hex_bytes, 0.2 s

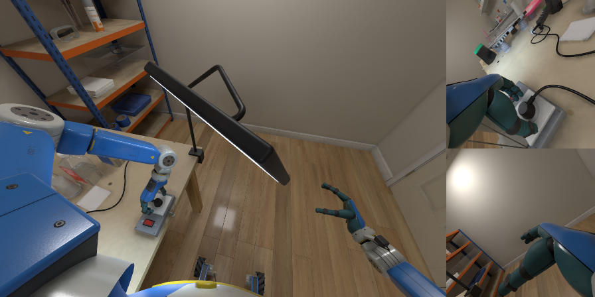R 373 577 274, -83 9 55, 55 -1 83, 96, tips 15 -12 123, 21 106 124, 4 106 125. L -275 647 291, 0 100 0, 53 0 85, 64, tips 15 -6 124, 21 -86 126, 4 -85 126. Base. Camera 708, 0 74 67, 100 0 0

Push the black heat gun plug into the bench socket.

80080080080080080000080080080080080080080080080080080080080080080052E8007F47FE800800800800800800800800800
